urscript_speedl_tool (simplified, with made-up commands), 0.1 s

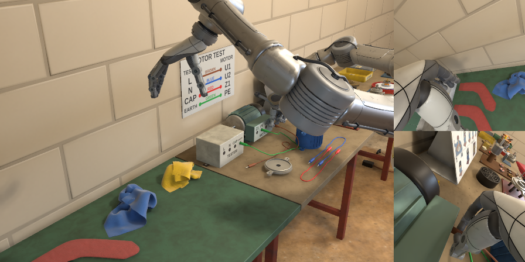R 354 776 1763, -16 99 2, 65 9 76, 0, tips 18 42 121, 19 62 122, 7 49 68, -11 46 60. L -50 321 965, 0 100 0, 100 0 -7, 104, tips 9 10 133, 25 -112 135, 6 -113 135, -11 -113 131. Camera 833, -1 41 91, 100 2 0

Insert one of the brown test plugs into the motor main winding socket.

right: speedl(in_tool([0.022, -0.004, 0.001, 0.00, 0.00, 0.00]), a=5)
right: rq_move(255)
right: set_thumb([0.000, 0.000, 0.000])
right: set_index([0.000, 0.000, 0.000])
right: set_middle([0.000, 0.000, 0.000])
right: set_ring([0.000, 0.000, 0.000])
left: speedl(in_tool([-0.006, 0.005, -0.002, 0.00, 0.00, 0.00]), a=5)
left: rq_move(0)
left: set_thumb([0.000, 0.000, 0.000])
left: set_index([0.000, 0.000, 0.000])
left: set_middle([0.000, 0.000, 0.000])
left: set_ring([0.000, 0.000, 0.000])
